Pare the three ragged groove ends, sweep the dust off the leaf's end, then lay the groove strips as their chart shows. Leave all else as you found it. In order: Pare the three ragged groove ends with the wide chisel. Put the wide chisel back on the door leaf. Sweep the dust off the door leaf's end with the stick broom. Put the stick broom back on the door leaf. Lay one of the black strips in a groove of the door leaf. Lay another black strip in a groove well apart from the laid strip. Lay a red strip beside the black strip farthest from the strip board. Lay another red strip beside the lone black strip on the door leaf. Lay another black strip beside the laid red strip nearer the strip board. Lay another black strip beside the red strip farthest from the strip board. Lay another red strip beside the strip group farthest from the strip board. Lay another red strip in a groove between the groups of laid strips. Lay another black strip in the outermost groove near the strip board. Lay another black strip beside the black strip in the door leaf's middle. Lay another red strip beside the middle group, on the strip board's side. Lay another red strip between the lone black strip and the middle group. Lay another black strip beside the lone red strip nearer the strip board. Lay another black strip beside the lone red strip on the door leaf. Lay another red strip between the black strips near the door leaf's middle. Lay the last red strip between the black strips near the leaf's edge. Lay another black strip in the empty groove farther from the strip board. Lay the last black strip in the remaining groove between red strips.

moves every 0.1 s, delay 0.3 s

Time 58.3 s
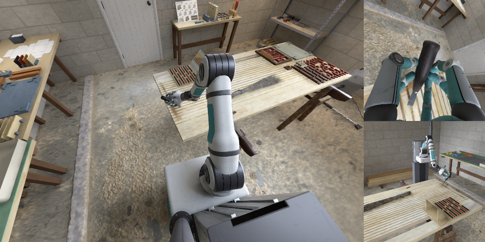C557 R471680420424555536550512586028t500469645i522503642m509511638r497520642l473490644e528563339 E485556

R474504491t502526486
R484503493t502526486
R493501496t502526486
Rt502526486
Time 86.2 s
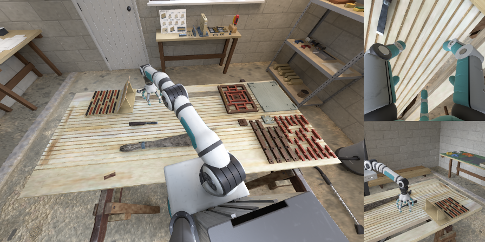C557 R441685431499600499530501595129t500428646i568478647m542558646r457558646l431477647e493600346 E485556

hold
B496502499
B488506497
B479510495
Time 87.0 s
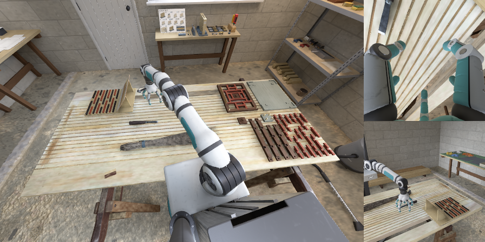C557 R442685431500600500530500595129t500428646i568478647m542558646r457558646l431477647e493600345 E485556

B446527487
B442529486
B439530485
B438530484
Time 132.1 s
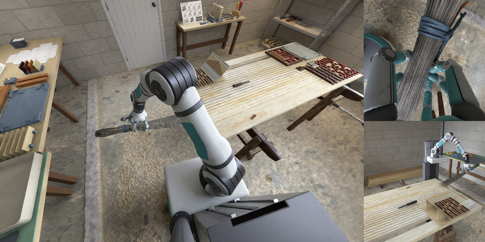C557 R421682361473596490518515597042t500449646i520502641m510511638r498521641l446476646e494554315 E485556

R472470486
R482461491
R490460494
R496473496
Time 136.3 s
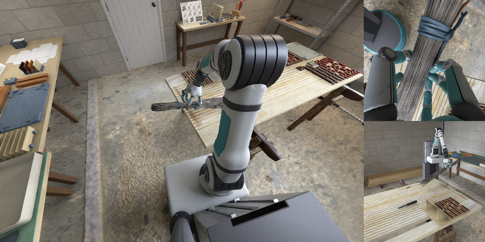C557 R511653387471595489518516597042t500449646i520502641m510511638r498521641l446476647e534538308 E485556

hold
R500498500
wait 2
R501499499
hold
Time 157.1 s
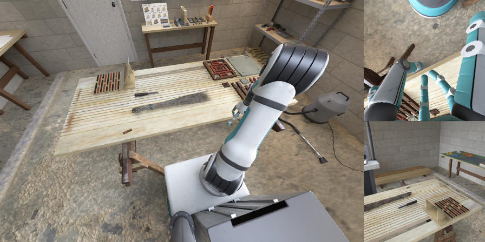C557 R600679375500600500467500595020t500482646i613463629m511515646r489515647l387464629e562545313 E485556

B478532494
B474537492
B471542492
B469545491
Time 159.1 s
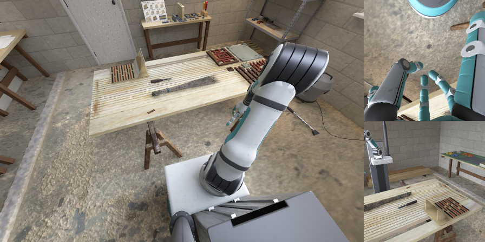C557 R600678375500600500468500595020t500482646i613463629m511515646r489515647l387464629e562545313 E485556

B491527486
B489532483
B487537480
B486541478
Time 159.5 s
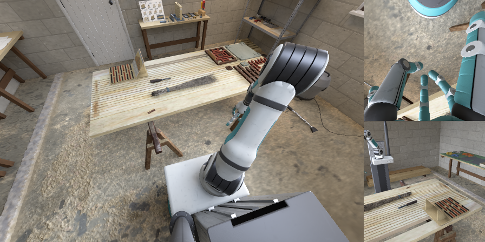C557 R600679375500600500468500595020t500482646i613463629m511515646r489515647l387464629e561545312 E485556

B484545476
B483549474
B482552472
B482555470
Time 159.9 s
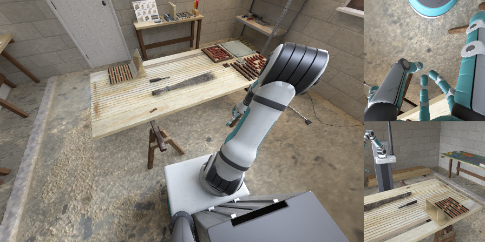C557 R600679375500600500467500595020t500482646i613463629m511515646r489515647l387464629e561545312 E485556

B481557469
B480559469
B479560468
B479561467
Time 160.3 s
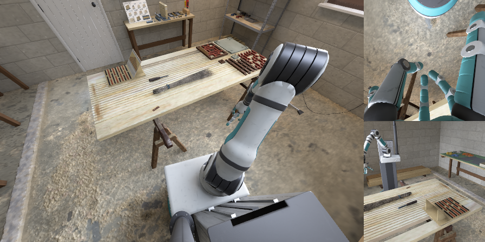C557 R600679375500600500467500595020t500482646i613463629m511515646r489515647l387464629e561545313 E485556

B479562467
B480562467
B480560468
B480559469
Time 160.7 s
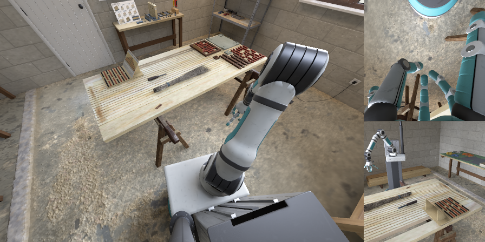C557 R600679375500600500468500595020t500482646i613463629m511515646r489515647l387464629e561545313 E485556

B481557470
B482554471
B482551472
B483548474
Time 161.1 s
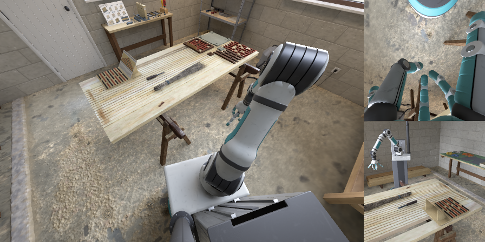C557 R600678375500600500468500595020t500482646i613463629m511515646r489515647l387464629e560545311 E485556

B485545476
B486540478
B487536481
B489531484
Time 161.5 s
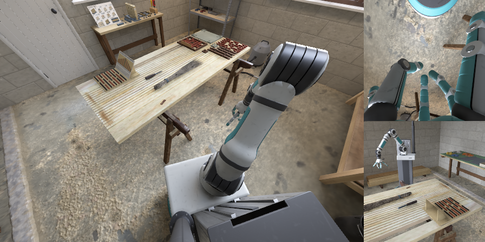C557 R600678375500600500468500595020t500482646i613463629m511515646r489515647l387464629e562545313 E485556

B491526486
B493520489
B495514492
B497509495
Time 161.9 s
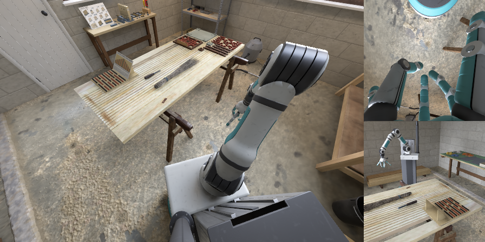C557 R600678375500600500468500595020t500482646i613463629m511515646r489515647l387464629e562545313 E485556

hold
B499503498
B499507495
B498513490
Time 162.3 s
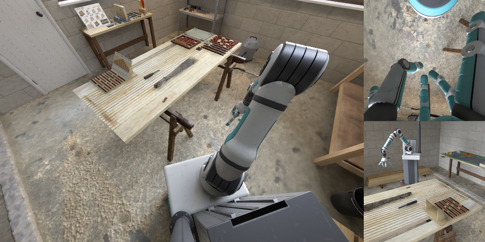C557 R600678375500600500468500595020t500482646i613463629m511515646r489515647l387464629e562545313 E485556

B497519486
B496525483
B496530479
B495534475
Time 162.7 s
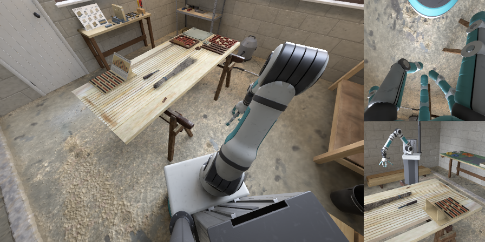C557 R600679375500600500467500595020t500482646i613463629m511515646r489515647l387464629e561545312 E485556

B494538472
B495546465
B496553461
B493554462
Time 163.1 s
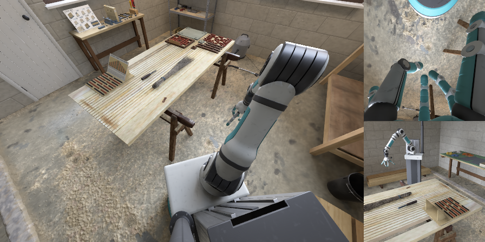C557 R600679374500600500468500595020t500482646i613463629m511515646r489515647l387464629e562545311 E485556

B490554462
B490555460
B494558457
B495562454
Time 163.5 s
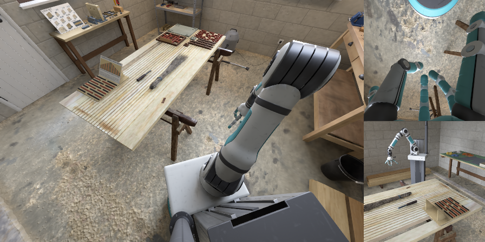C557 R602677368500600502468498595020t500482646i613463629m511515646r489515647l387464629e562542305 E485556

B493565453
B492566452
B491567451
B491568450
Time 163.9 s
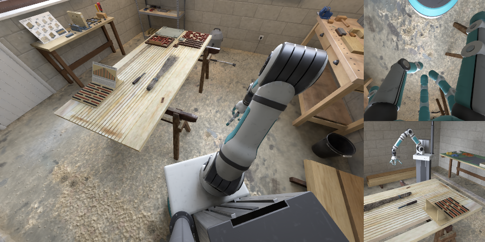C557 R600679375500600499467500595020t500482646i613463629m511515646r489515647l387464629e561545312 E485556

B492569450
B492569450
B492568450
B492567451
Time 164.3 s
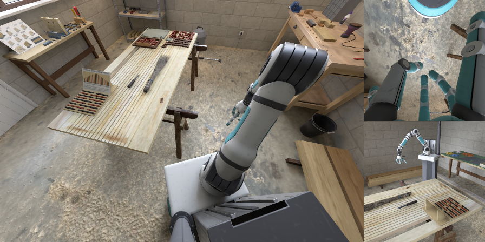C557 R600679375500600500468500595020t500482646i613463629m511515646r489515647l387464629e561545313 E485556

B492566452
B492563454
B492561456
B492558458
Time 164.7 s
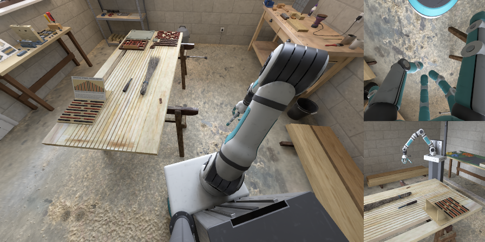C557 R600678375500600500468500595020t500482646i613463629m511515646r489515647l387464629e561545313 E485556

B493555460
B494551462
B494547465
B494543469
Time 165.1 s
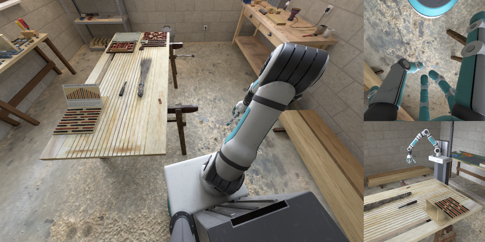C557 R600678375500600500468500595020t500482646i613463629m511515646r489515647l387464629e562545313 E485556

B494539472
B495534475
B496529479
B496524482
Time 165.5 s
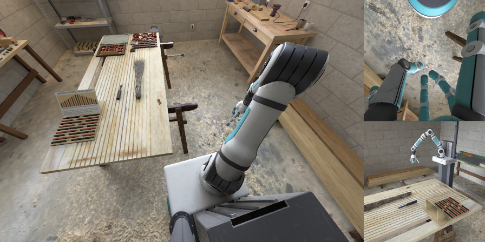C557 R600678375500600500468500595020t500482646i613463629m511515646r489515647l387464629e560545312 E485556

B497519486
B498513490
B499508495
hold
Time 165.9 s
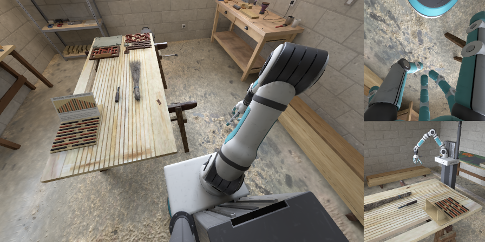C557 R600678375500600500468500595020t500482646i613463629m511515646r489515647l387464629e562545313 E485556

B500503500
B500507500
B500513499
B500519499
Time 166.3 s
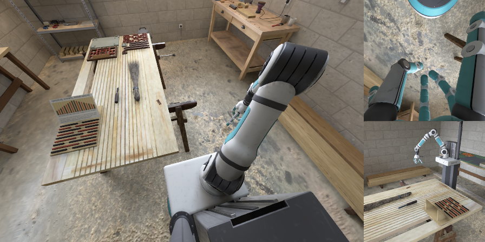C557 R600678375500600500468500595020t500482646i613463629m511515646r489515647l387464629e562545313 E485556

B500524500
B501528500
B501532499
B501537499
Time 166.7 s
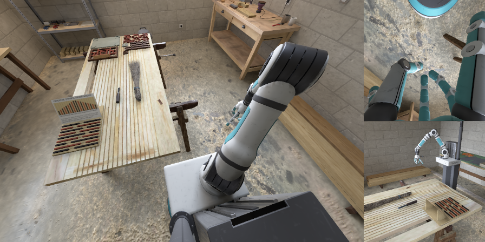C557 R600679375500600500468500595020t500482646i613463629m511515646r489515647l387464629e561545312 E485556

B500542499
B501548496
B501556493
B499560494
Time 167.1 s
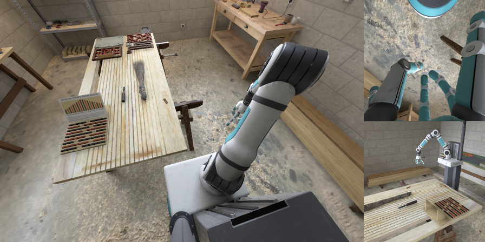C557 R600679375500600500468500595020t500482646i613463629m511515646r489515647l387464629e562545312 E485556

B498561496
B499560500
B500560502
B503562501
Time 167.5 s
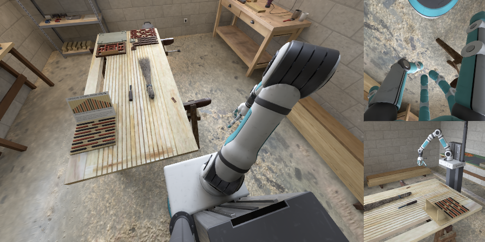C558 R602679364500600500468500595020t500482646i613463629m511515646r489515647l387464629e563543297 E485556

B505565500
B503568499
B502571499
B501573499
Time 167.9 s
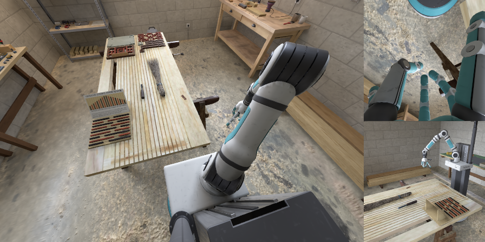C557 R600679375500600500467500595020t500482646i613463629m511515646r489515647l387464629e561545313 E485556

B501574498
B501574498
B501574498
B501574499
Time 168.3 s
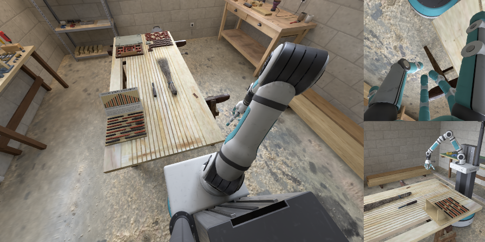C557 R600678375500600500468500595020t500482646i613463629m511515646r489515647l387464629e561545313 E485556

B501574499
B501574498
B501573498
B505574495
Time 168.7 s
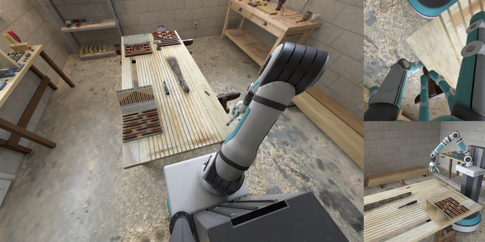C557 R600679375500600500467500595020t500482646i613463629m511515646r489515647l387464629e558545312 E485556

B506574494
B501570497
B500565500
B500560500
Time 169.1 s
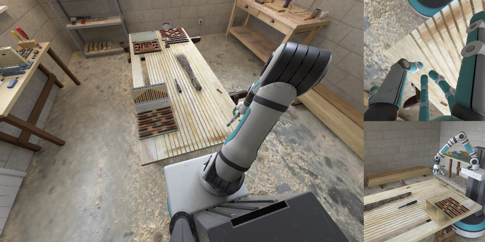C557 R600679372500600500468500595020t500482646i613463629m511515646r489515647l387464629e561544308 E485556

B500556500
B500553500
B500551500
B500548499
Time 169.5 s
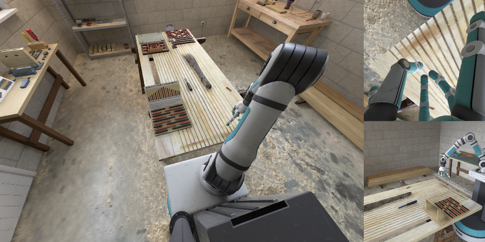C557 R600679375500600500467500595020t500482646i613463629m511515646r489515647l387464629e562545312 E485556

B500544499
B500540499
B501536499
B501531499
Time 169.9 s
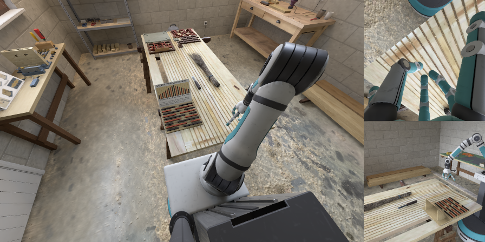C557 R600678375500600500468500595020t500482646i613463629m511515646r489515647l387464629e562545313 E485556

B500526500
B500522500
B500517500
B500512499
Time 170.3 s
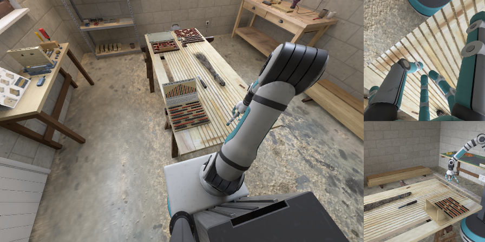C557 R600678375500600500468500595020t500482646i613463629m511515646r489515647l387464629e562545313 E485556

B500507500
hold
hold
hold
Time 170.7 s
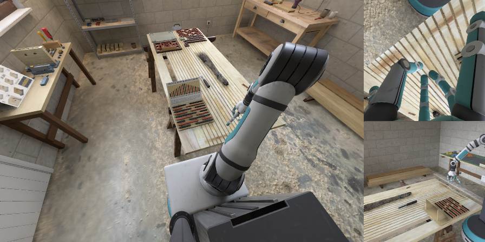C557 R600678375500600500468500595020t500482646i613463629m511515646r489515647l387464629e562545313 E485556

hold
hold
hold
B495498502
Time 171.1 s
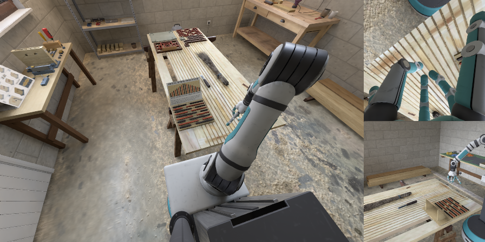C557 R600679375500600500468500595020t500482646i613463629m511515646r489515647l387464629e561545313 E485556

B484492507
B472486511
B467484513
B473487511
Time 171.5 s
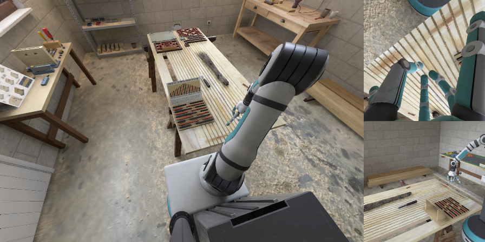C557 R600679375500600500468500595020t500482646i613463629m511515646r489515647l387464629e562545312 E485556

B487494505
hold
hold
hold
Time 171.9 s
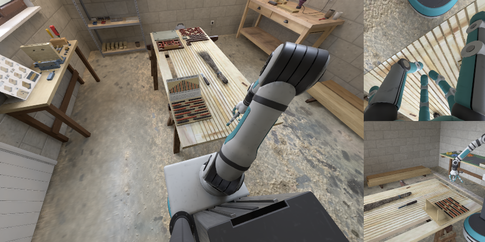C556 R600678375499600500468499595020t500482646i613463629m511515646r489515647l387464629e560545314 E485556

hold
hold
hold
hold
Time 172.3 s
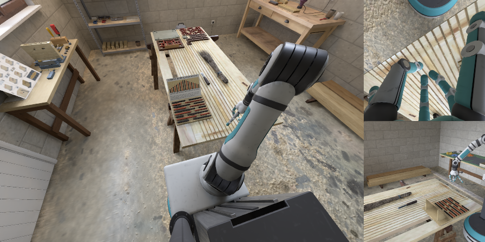C557 R600679375500600500467500595020t500482646i613463629m511515646r489515647l387464629e562545312 E485556

hold
R500504499e500505500
R500512499e500513500
R500520499e500520501
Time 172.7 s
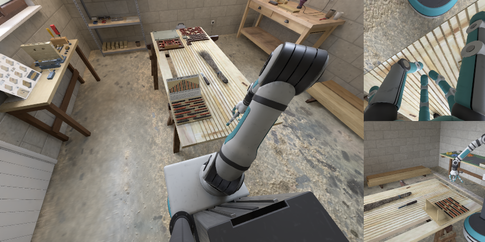C557 R600679375500600500468500595020t500482646i613463629m511515646r489515647l387464629e561545313 E485556

R500524499e501523502
R500525499e501523502
R500523499e501522501
R499519499e500521500
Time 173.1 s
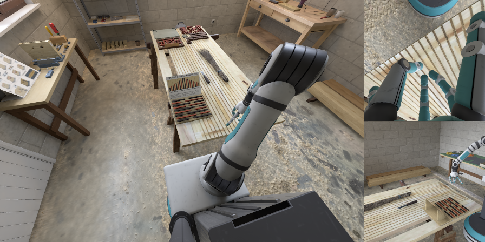C557 R600679375500600500468500595020t500482646i613463629m511515646r489515647l387464629e562544313 E485556

R499515499e498519498
R500509499e498514497
R500502499
hold
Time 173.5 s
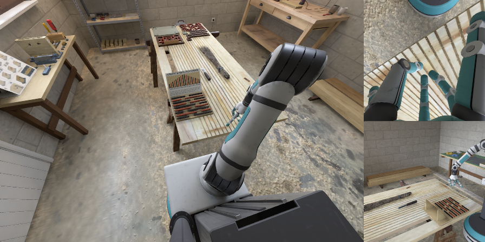C557 R600680375500600500468500595020t500482646i613463629m511515646r489515647l387464629e562545313 E485556

hold
hold
R499500500
R493500502
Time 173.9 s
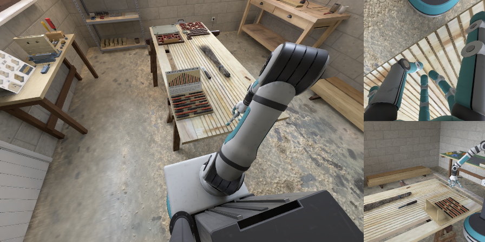C557 R600678375500600500468500595020t500482646i613463629m511515646r489515647l387464629e561545312 E485556

R485501505500501500500
R472502511
R460504516500502500500
R453505518500503500500
R450505518
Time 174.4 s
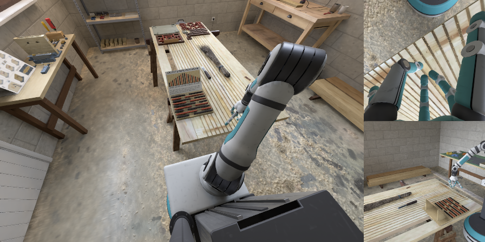C557 R597679376500600500468500595020t500482646i613463629m511515646r489515647l387464629e560545313 E485556

R450505518501502500500
R450506518501502500500
R450506519500502501500
R451507519
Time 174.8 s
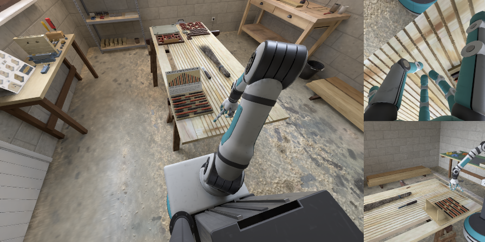C557 R578681384500600500471501596020t500482646i613463629m511515646r489515647l387464629e553545317 E485556

R454507519501501501500
R457507516
R468504512500501501500
R480502507
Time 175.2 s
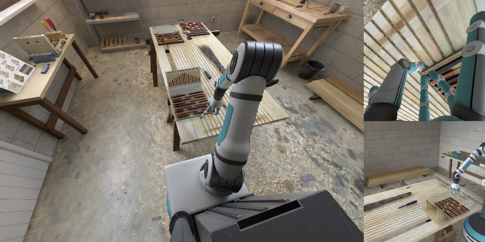C557 R556684393500600500474501597020t500482646i613463629m511515646r489515647l387464629e545548323 E485556

R491500503
R498500500
hold
hold
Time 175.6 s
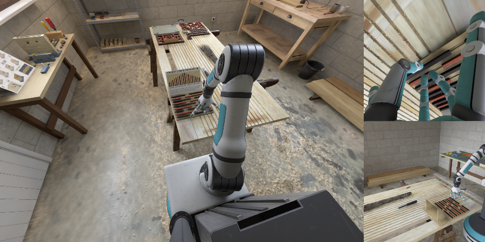C557 R542686399500600500475500597020t500482646i613463629m511515646r489515647l387464629e539551328 E485556

hold
hold
R501499500
hold
R500500500
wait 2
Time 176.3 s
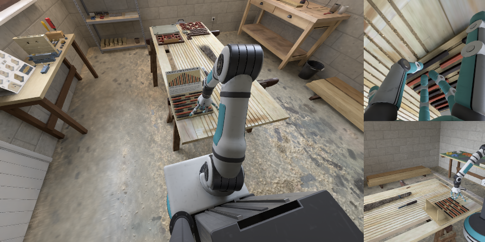C557 R541686399500600500475500597020t500482646i613463629m511515646r489515647l387464629e539551328 E485556

R504503500
R507507501
R507511502
R504512501
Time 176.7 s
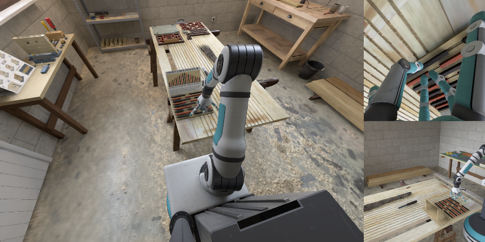C557 R541687399500600500475500597020t500482646i613463629m511515646r489515647l387464629e539551328 E485556

R502510500
R501506499
hold
Rr499502501
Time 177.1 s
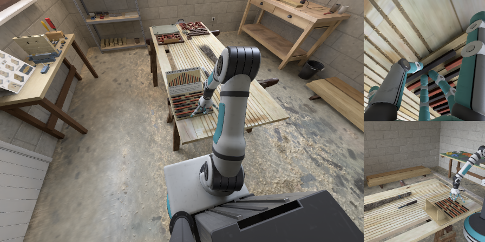C557 R543692400499600500475500597020t500482646i613463629m511515646r489514647l387464629e540554331 E485556

Rr499503501
Rt500503500m498498500r499502501
Rt500505500m498496500
R500501499m498496500
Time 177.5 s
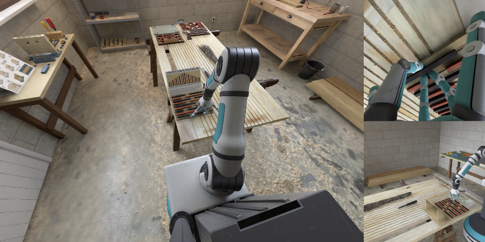C557 R544693400500600500475500597019t500482646i613463629m511515646r490512646l387464629e540554332 E485556

Rt500504500m497496500
Rt500502499m499498499r501500500l501500501
Rt500505497i498501502m497496497r503497498l504501504
Rt500509494i494502505m495493495r505494496l506502505
